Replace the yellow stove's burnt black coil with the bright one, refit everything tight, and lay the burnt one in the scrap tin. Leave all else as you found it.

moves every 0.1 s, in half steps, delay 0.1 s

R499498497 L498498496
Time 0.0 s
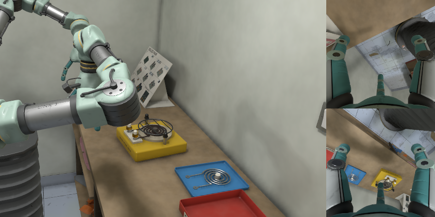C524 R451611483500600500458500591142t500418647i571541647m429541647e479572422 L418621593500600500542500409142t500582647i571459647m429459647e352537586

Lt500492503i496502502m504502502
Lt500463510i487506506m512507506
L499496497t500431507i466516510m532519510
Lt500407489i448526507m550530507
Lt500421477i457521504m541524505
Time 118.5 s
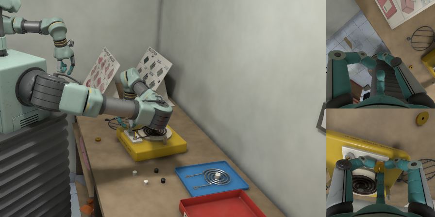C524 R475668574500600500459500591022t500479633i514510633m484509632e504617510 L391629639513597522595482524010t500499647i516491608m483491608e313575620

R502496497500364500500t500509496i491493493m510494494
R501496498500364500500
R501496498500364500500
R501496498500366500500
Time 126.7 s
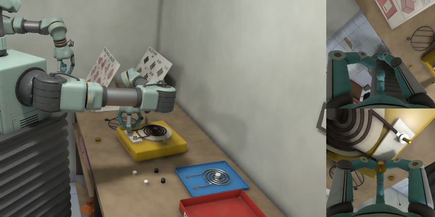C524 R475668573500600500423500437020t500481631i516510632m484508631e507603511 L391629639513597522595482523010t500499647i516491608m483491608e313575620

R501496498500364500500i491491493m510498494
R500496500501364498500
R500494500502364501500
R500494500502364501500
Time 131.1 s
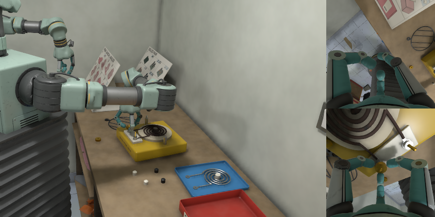C524 R475668573500600500417500444032t500476632i521512632m479512633e507603511 L391629639513597522595482523010t500499647i516491608m483491608e313575620

R498496499500638500500
R498498499500640500500
R498498499500640500500
R499498497500638500500
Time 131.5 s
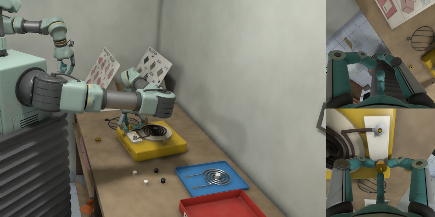C524 R475668574500600500404500529032t500476632i521512632m479512633e506610510 L391629639513597522595482523010t500499647i516491608m483491608e313575620

R499496497500638500500
R499498497500638500500
R498498499500638500500
R498498499500638500500
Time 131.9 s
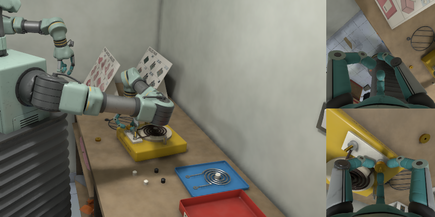C524 R475668574500600500462500592032t500476632i521512632m479512633e504616510 L391629639513597522595482523010t500499647i516491608m483491608e313575620

R498498499500612500500
R499498497500566500500
hold
hold
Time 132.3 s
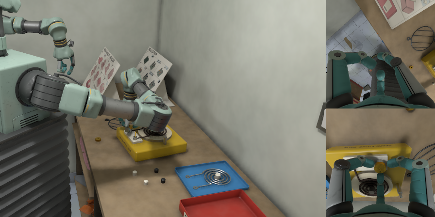C524 R475668574500600500511500599032t500476632i521512632m479512633e503620510 L391629639513597522595482523010t500499647i516491608m483491608e313575620

hold
R498496499500496500500t500504500i497498500m504498500
R498496499500490500500t500505500i496498500
R498498499500478500500m505498500
R499498497500460500500t500498500i496498500m505498500
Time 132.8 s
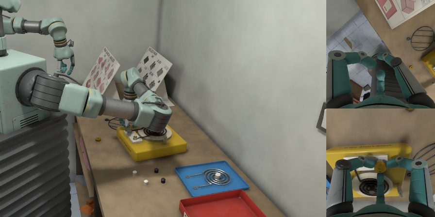C524 R475667574500600500508500600026t500479633i519511632m482510633e503620510 L391629639513597522595482523010t500499647i516491608m483491608e313575620

R498498499500426500500t500498500i496498500m501500500
R498498499500396500500i496498500
R498498499500376500500t500502499i499499499m503498498
R500498496500370500500t500505498i495496496m507496496
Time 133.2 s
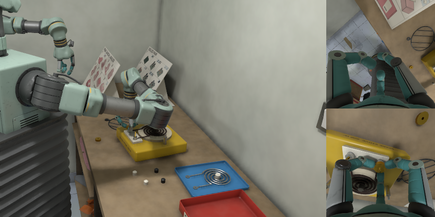C524 R475668574500600500459500591024t500477633i515510633m483510633e505615510 L391629639513597522595482523010t500499647i516491608m483491608e313575620

R500496496500368500500t500508496i492493493m511494493
R500496496500366500500t500508496i491493493m510494493
R501496498500366500500
R501496498502368501500
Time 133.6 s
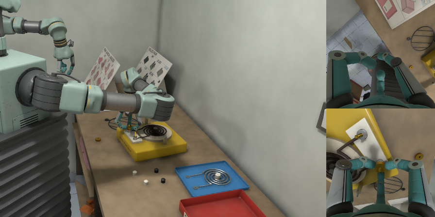C524 R475668574500600499405500530020t500480632i514510632m486509632e506608511 L391629639513597522595482523010t500499647i516491608m483491608e313575620

R501496498502368501500
R503494499502368501500m508494494
R503494499501368498500
R503496499501368498500
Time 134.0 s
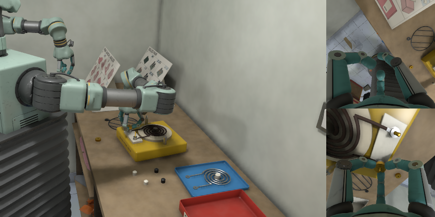C524 R475668573500600500414499449020t500480632i514510631m487509631e507602511 L391628639513597522595482523010t500499647i516491608m483491608e313575620

R502496501501368498500
R502496501500366500500
R502496501500366500500
R501496503502366501500
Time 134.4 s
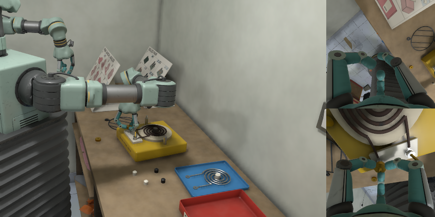C524 R475668573500600499481500402020t500480632i514510631m487509631e507597512 L391628639513597522595482523010t500499647i516491608m483491608e313575620

R501494503502368501500
R501494503500368500500
R499492502500368500500
R498492503500366500500
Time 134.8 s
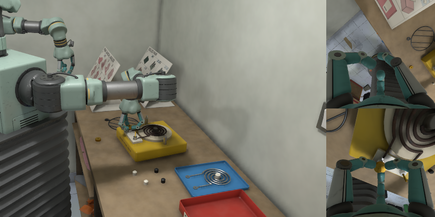C524 R475667573500600500560500420020t500480632i514510631m487509631e507591513 L391628639513597522595482523010t500499647i516491608m483491608e313575620

R498492503502366501500
R496492502502374501500
R497494501500414500500
R497494501501458498500
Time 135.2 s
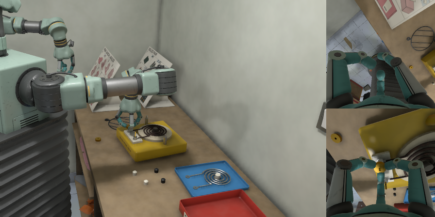C524 R475667573500600500599500489020t500480632i514510631m486509631e506587513 L391629639513597522595482523010t500499647i516491608m483491608e313575620

hold
hold
R496474500
R496454500
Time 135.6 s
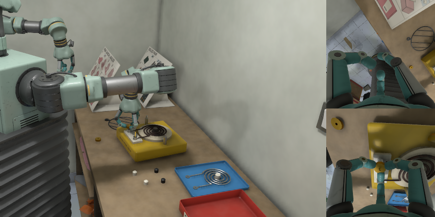C524 R475667573500600500600500500020t500480632i514510631m486509631e506587513 L391629639513597522595482523010t500499647i516491608m483491608e313575620

R495438501t500507496i493493495
R491440504
R473468514t500506496i494495496m506495496
R450502528t500505497i495496497m504496497
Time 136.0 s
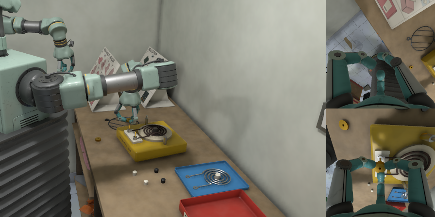C524 R474657574500600500600500499020t500480632i515509631m487509631e505581513 L391628639513597522595482523010t500499647i516491608m483491608e313575620

R427536543
R413554550
R405564552i495496497
R405566552
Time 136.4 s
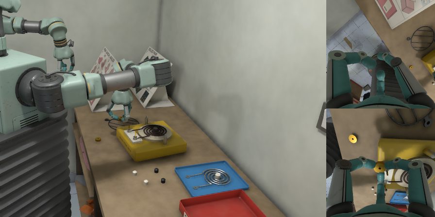C524 R461664582500600500600500499020t500479632i515510631m486509631e498587528 L391629639513597522595482523010t500499647i516491608m483491608e313575620

R405566552
R409566550t500506496i494495496m506495496
R423570542t500507496i493495496
R443572533t500508495i492494495m508494495
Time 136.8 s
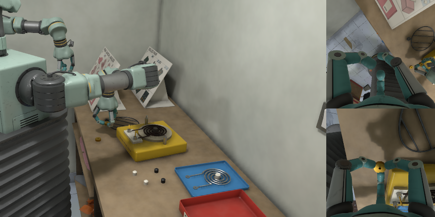C524 R444677592500600500600500499020t500479632i515510632m486509631e486597543 L391629639513597522595482523010t500499647i516491608m483491608e313575620

R468560518
R487544506
R499522497m507494495
Rt500505497i495496497m504496497
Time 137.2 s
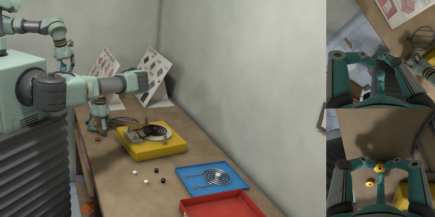C524 R438688596500600500600500499020t500480631i515509632m487509631e482604546 L391629639513597522595482523010t500499647i516491608m483491608e313575620

hold
hold
hold
hold
hold
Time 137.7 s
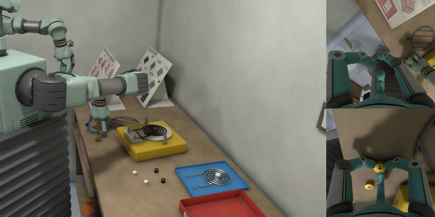C524 R438688596500600500600500499020t500479632i515510632m486509631e482604546 L391629639513597522595482523010t500499647i516491608m483491608e313575620

R502496497
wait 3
Rt500503499i497498499m502498499
R499494497t500501500i499500500m501500500
Rt500498500i501501500m499501500
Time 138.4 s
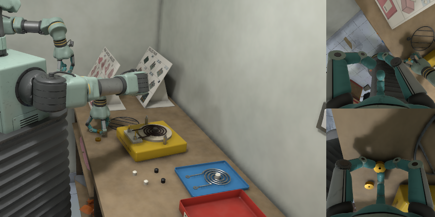C524 R439688596500600500600500499021t500479632i515510632m486509632e482604546 L391629639513597522595482523010t500499647i516491608m483491608e313575620

R499492497t500497499i502501499m498501499
R502492497t500496499i503501499m497502499
R502486497m497501500
R503472495t500499500i504502500m496502500
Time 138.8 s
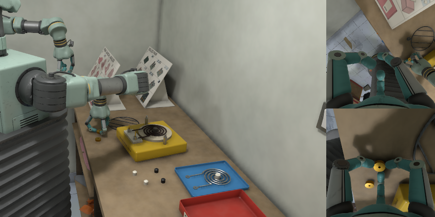C524 R439687596500600500600500499028t500475631i518511632m483511631e482603546 L391629639513597522595481523010t500499647i516491608m483491608e313575620

R509456489t500501501i503501501m496502501
R531444472t500501501
R555440452
R574440435i501500500
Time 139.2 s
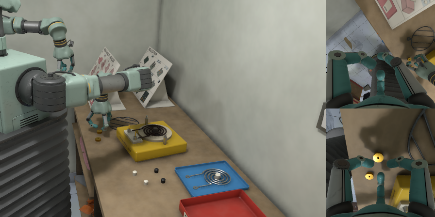C524 R443678592500600500600500499032t500476632i520512632m480512632e488596541 L391629639513597522595481523010t500499647i516491608m483491608e313575620

R582442430
R584444427e563464416
R583444429e558468411
R581444428
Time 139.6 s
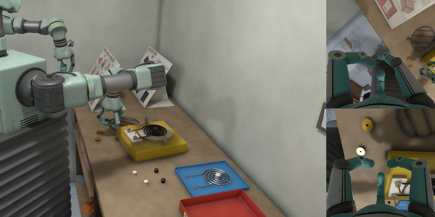C524 R459668579500600501600500499032t500476632i521512632m480512632e500589525 L391629639513597522595482523010t500499647i516491608m483491608e313575620

R582442430
R581444428
R580448429
R576460432
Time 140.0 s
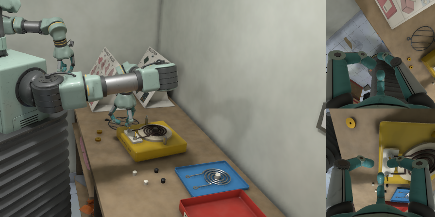C524 R474658566500600501600500499032t500476632i521512632m480513632e508582506 L391629639513597522595482523010t500499647i516491608m483491608e313575620

R570482439
R547512458
R525534478
R507530492
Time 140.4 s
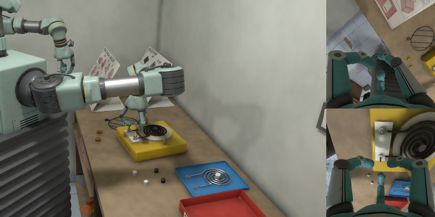C524 R483657558500600501600500499032t500476632i521512632m480513632e511581495 L391628639513597522595482523010t500499647i516491608m483491608e313575620

R501516498
hold
hold
hold
hold
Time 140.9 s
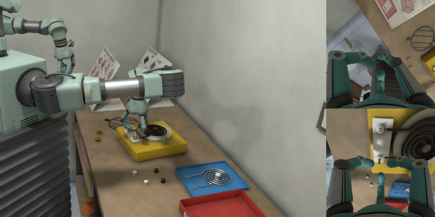C524 R484661557500600500600500499032t500476632i521512632m480513632e512584495 L391628639513597522595482523010t500499647i516491608m483491608e313575620

hold
R497496501
hold
hold
R497498498
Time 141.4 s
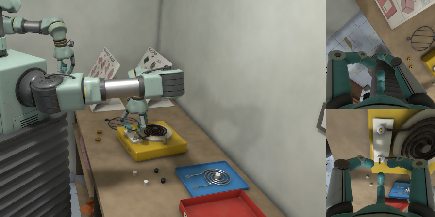C524 R484661558500600500600500499032t500476632i521512632m480513632e511584495 L391629639513597522595482523010t500499647i516491608m483491608e313575620

hold
hold
R497524498t500504500i497498500m503498500
R497548498t500502499i497498499m502498499
R498558496t500503500i498499500m502498500
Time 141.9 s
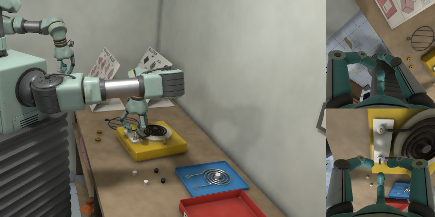C524 R483663557500600500600500499030t500477632i520512632m481512632e512586496 L391628639513597522595482523010t500499647i516491608m483491608e313575620

R499546497t500502499i497499499m502498499
R498526499t500504498i494497497m506496497
Rt500499500i499499500m501500500
Rt500502499i496497498m504498498
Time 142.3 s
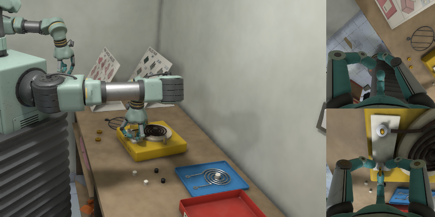C524 R483671557500600500600500499021t500481631i516509631m484509630e512590497 L391629639513597522595482523010t500499647i516491608m483491608e313575620

Rt500499502i503501502m497502502
Ri502501502
Rt500502501i499499502m501499502
Rt500505500i497498501
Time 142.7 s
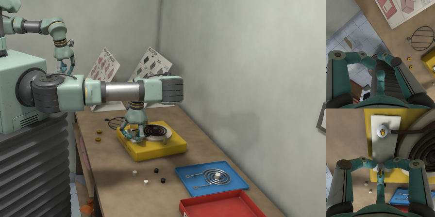C524 R483671557500600500600500499023t500480632i517509632m483510632e512590497 L391628639513597522595482523010t500499647i516491608m483491608e313575620

Rt500505500i496498500
Rt500504500i495498500m504498500
Rt500504500i495498500m504498500
Rt500504500i496498500m504498500
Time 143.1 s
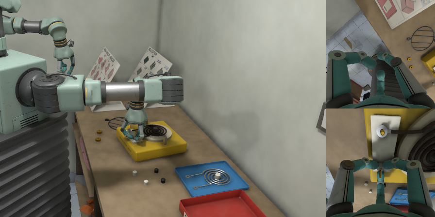C524 R483671557500600500600500499012t500486633i512507633m487507633e512590497 L391628639513597522595482523010t500499647i516491608m483491608e313575620

Rt500500499i498499498m502499498
Rt500502498i495497496m505497496
Rt500505496i492495493m508495493
Rt500506496i492495494
R499494497
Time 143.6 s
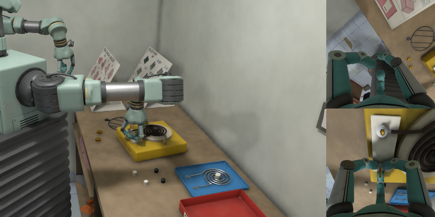C524 R483671557500600500600500499011t500486632i511506632m488507631e512590497 L391629639513597522595482523010t500499647i516491608m483491608e313575620

R499478497
R498458499
R498444499
R497438498
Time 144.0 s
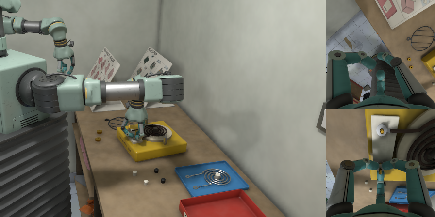C524 R483667557500600500600500499010t500486632i511506632m488507631e512587496 L391629639513597522595482523010t500499647i516491608m483491608e313575620

R499438497
R497442498
R485462493
R469488486
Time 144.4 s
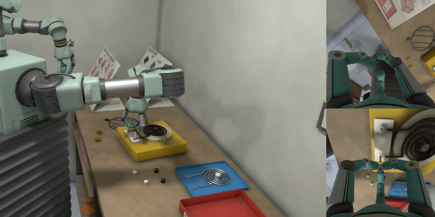C524 R483656557500600500600500499010t500486632i511506632m488507631e511581494 L391628639513597522595482523010t500499647i516491608m483491608e313575620

R448526478
R433556471
R425576466
R421580464
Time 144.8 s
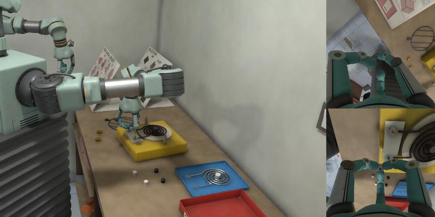C524 R474662553500600500600500499010t500486632i511506632m488507631e511586497 L391628639513597522595482523010t500499647i516491608m483491608e313575620

R420580466
R424580468
R439580473
R459574480
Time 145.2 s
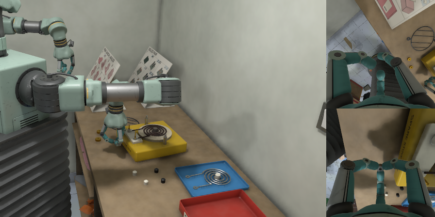C524 R460677548500600500600500499010t500486632i511506632m488507631e509597505 L391629639513597522595482523010t500499647i516491608m483491608e313575620

R478558489
R491538495
R498518496
hold
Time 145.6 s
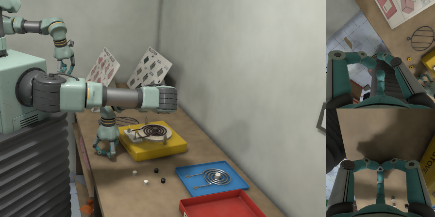C524 R456688546500600500600500499010t500486632i511506632m488507631e508604507 L391629639513597522595482523010t500499647i516491608m483491608e313575620

hold
hold
Rt500503498i496497497m503498498
R500496500t500501500i499500500m501500500
R500494500t500498500i501501500m499501500
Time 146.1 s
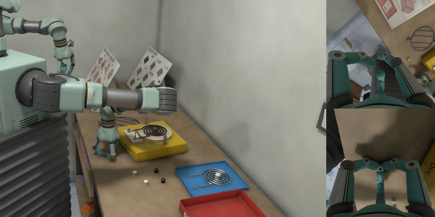C524 R456688546500600500600500499011t500486632i511506632m488507631e508604507 L391629639513597522595482523010t500499647i516491608m483491608e313575620

Rt500497500i503501500m498501500
R498492499t500496499i503502499m497502499
R498486499t500495500i505503500m496502500
R502466501
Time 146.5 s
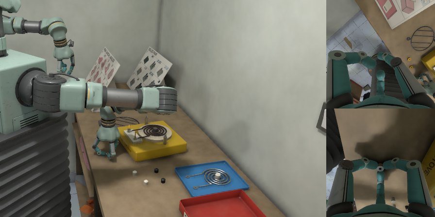C524 R456687546500600500600500499017t500483631i514508632m486508631e508603507 L391629639513597522595482523010t500499647i516491608m483491608e313575620

R506442509t500498501e504454500
R519422526
R531412545m499501501
R544412562
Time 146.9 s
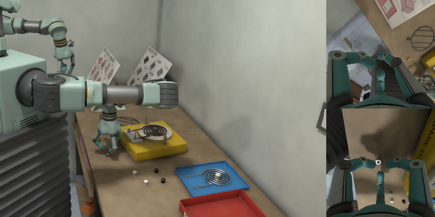C524 R458677549500600500600500499024t500480632i517510632m483510632e509594506 L391629639513597522595482523010t500499647i516491608m483491608e313575620

R550416572
R552420576
R552424576
R548442571
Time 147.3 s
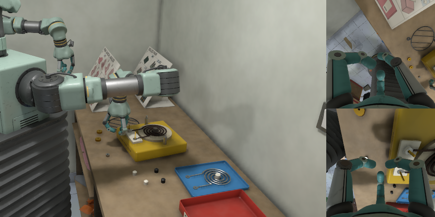C524 R467662562500600500600500499024t500480632i517510632m483510633e508583508 L391629639513597522595482523010t500499647i516491608m483491608e313575620

R543464564
R530500544
R515526521
R504530505
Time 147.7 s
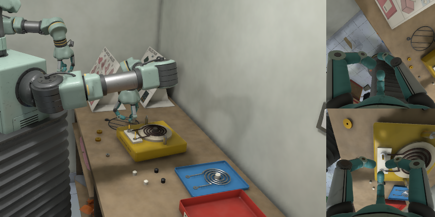C524 R475657573500600500600500499024t500480632i517510632m483510633e506582512 L391629639513597522595482523010t500499647i516491608m483491608e313575620

hold
R499502497
hold
hold
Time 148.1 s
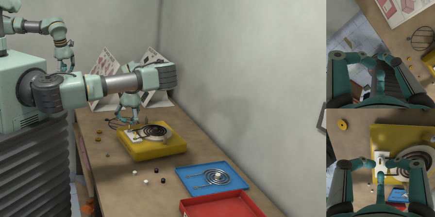C524 R475661573500600500600500499024t500480632i517510632m483510633e506584512 L391628639513597522595482523010t500499647i516491608m483491608e313575620

R499522497
R499546497
R499558497
R498546499
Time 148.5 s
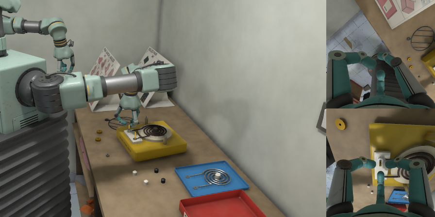C524 R475666573500600500600500499024t500480632i517510632m483510633e506588513 L391628639513597522595482523010t500499647i516491608m483491608e313575620

R498526499
R499510497
R499500497
hold
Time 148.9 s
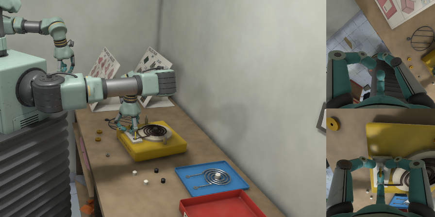C524 R475671573500600500600500499024t500480632i517510632m483510633e506590514 L391629639513597522595482523010t500499647i516491608m483491608e313575620

hold
Rt500504500i497498500m504498500
Rt500505500i496497500m504497500
Rt500505500m504497500
Rt500504500i496498500m504497500
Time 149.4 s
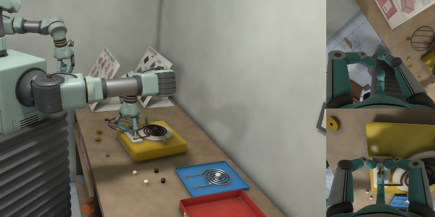C524 R475671573500600500600500499018t500484632i515508632m485509633e506590514 L391629639513597522595482523010t500499647i516491608m483491608e313575620

Rt500504500i496498500m505497500
Rt500504500i496498500
Rt500500499i498499499m502499498
Rt500502497i495497496m505497495
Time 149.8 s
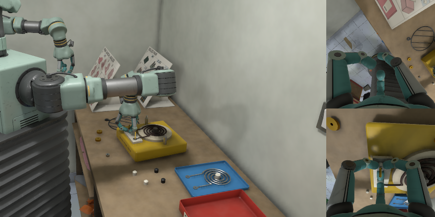C524 R475671573500600500600500499012t500486633i512507633m488507634e506590514 L391628639513597522595482523010t500499647i516491608m483491608e313575620

Rt500505495i492495493m508495492
Ri492495493m509495493
R498494499t500506497i492496495m508496495
R498478499t500504497i494497496m506497496
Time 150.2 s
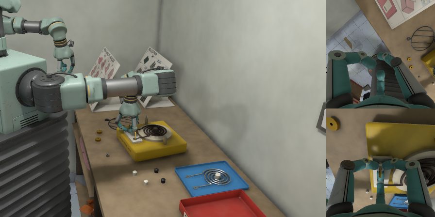C524 R475671573500600500600500499010t500486631i512506631m489506631e506590514 L391629639513597522595482523010t500499647i516491608m483491608e313575620

R498458499t500503498i495498497m505497497
R499444497i495497497
R499440497
R499438497
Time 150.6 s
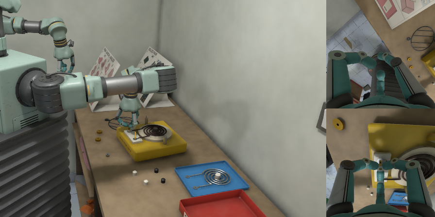C524 R475663573500600500600500499011t500486631i512506632m489506632e506585513 L391629639513597522595482523010t500499647i516491608m483491608e313575620

R497442498
R485462493500502500500
R471488487499506502500
R451526477499514502500
